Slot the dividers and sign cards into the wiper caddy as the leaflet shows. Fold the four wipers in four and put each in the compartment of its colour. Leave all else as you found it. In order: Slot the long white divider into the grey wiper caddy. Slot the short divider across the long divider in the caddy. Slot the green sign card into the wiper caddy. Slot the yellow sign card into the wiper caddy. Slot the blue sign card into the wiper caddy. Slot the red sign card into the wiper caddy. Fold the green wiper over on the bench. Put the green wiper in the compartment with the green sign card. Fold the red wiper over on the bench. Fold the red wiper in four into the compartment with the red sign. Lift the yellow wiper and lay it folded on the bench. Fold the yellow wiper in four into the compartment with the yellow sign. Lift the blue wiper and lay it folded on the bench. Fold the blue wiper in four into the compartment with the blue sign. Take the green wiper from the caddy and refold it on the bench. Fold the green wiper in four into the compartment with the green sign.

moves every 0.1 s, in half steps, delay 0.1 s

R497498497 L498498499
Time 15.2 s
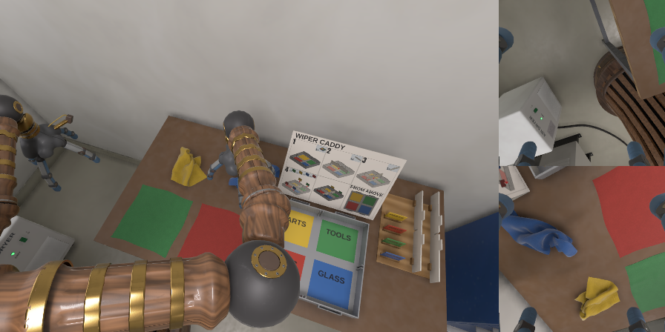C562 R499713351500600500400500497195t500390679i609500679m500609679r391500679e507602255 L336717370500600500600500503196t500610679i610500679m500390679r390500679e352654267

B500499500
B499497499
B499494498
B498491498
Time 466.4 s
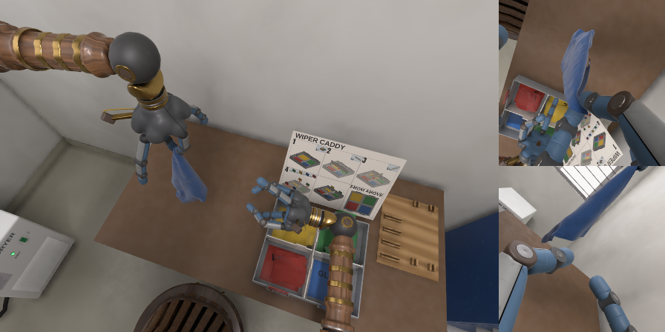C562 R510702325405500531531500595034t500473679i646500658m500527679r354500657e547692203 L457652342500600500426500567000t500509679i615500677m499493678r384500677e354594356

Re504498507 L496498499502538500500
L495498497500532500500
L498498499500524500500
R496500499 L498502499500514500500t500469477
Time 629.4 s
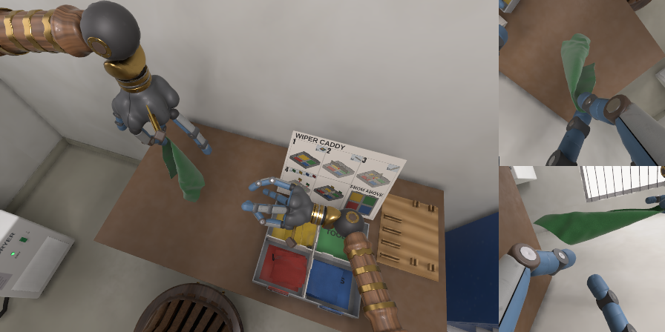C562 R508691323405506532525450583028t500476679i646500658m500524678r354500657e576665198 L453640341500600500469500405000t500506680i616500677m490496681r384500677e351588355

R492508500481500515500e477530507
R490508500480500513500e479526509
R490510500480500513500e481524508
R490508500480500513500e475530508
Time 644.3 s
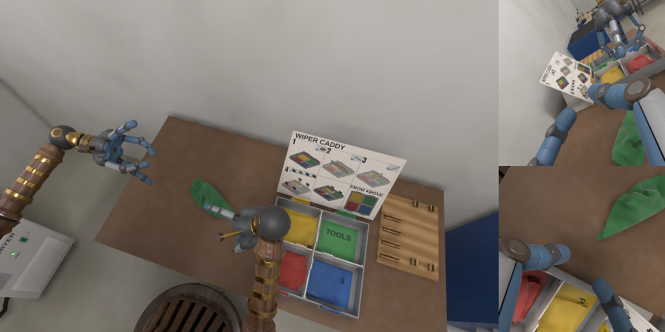C562 R501725306475595519547495588046t500467679i646500657m500533679r354500658e506709202 L423691357597509477479482404028t500524679i646500657m500477679r354500658e316690275

R506498499497498495500e528494506 L499506496503500493500
R503502497496496493500e541490509 L495512495504502489500
R505504497494492491500e556488510 L493520496503504485500
R505504497493492489500e561484514 L493522496502504483500
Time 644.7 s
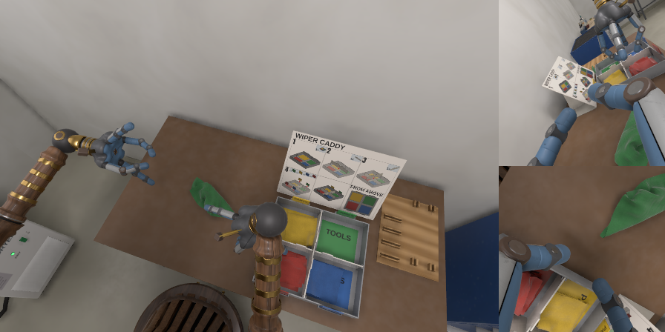C562 R502725306480597515544495590046t500467679i646500657m500533679r354500658e516706204 L422693356597502477477485404028t500524679i646500657m500477679r354500658e320693274

R505504497493492487500e572476518 L493524496504504483500
R507506496490490484500e588468525 L491528496505504478500
R507506496490490484500e594460533 L489532496506506474500
R508506498490490484500e584460536 L489532496505506476500
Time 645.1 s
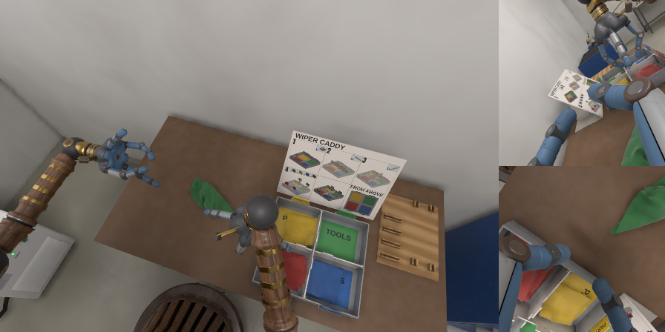C562 R504726305491599506537498593046t500467679i646500657m500533679r354500658e534700210 L420699356596487474473493404028t500524679i646500657m500477679r354500658e327696275

R507504496491492488500e567464533 L491526496504504481500
R505502497494494493500e544474522 L493518496503504485500
R503500495497496497500 L497510495502502491500
R501500496
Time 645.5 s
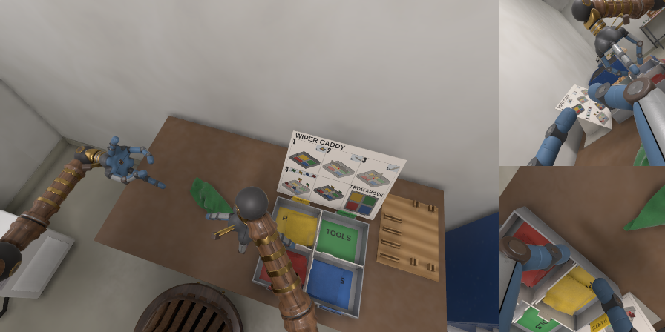C562 R506727305499600500532500595046t500467679i646500657m500533679r354500658e544694215 L418704356592474470469499405028t500524679i646500657m500477679r354500658e331697277

L499498496
hold
hold
hold
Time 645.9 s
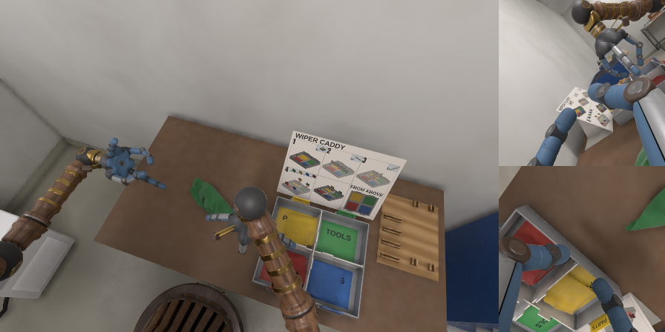C562 R506728305499600500532500595046t500467679i646500657m500533679r354500658e544694215 L417705355592474470469500405028t500524679i646500657m500477679r354500658e331697277

hold
L500498498
L500498498
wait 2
R498494500502500501500
R496488501507502504500
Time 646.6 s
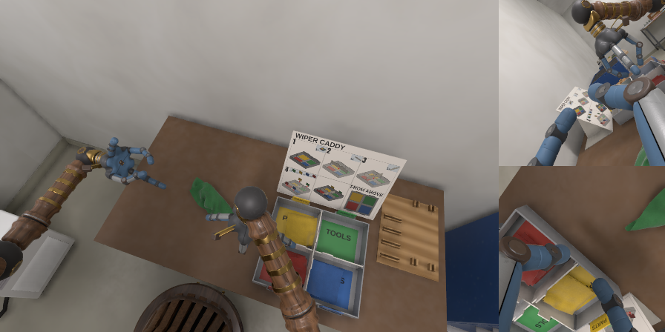C562 R506727305499600501532500595046t500467679i646500657m500533679r354500658e544694215 L417705356592474470469500405028t500524679i646500657m500477679r354500658e331697277

R496478501512502509500
R496468499515502513500e498502472
R494462499521504518500e494504464
R494458501523504519500e486508456
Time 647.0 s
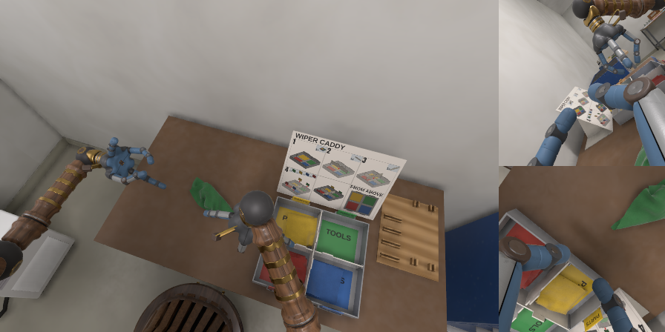C562 R504721306489599513534492594046t500467679i646500657m500533679r354500658e543695208 L417705356592474470469500405028t500524679i646500657m500477679r354500658e330697277

R494456501523504521500e479510456
R495456503523504521500
R493456504523504521500
R493456504523504521500
